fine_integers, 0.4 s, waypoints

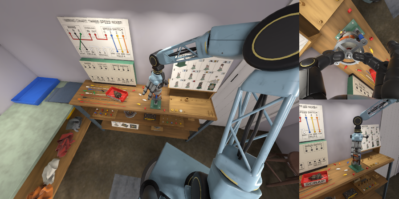R 507 479 192, 2 -2 -100, -93 36 -2, 18, tips 0 -23 157, 30 102 172, 0 18 161, -30 110 169. Camera 14 242 807, 50 31 -81, 53 -85 0
50682,47883,19243,-17762,25872,-393,1815,0,-2296,15749,3034,10243,17227,0,1849,16057,-3034,11034,16871

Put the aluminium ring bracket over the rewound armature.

50623,47845,18404,-17756,25864,-390,268,0,-2009,15578,3034,10253,17218,0,1468,15906,-3034,11113,16790
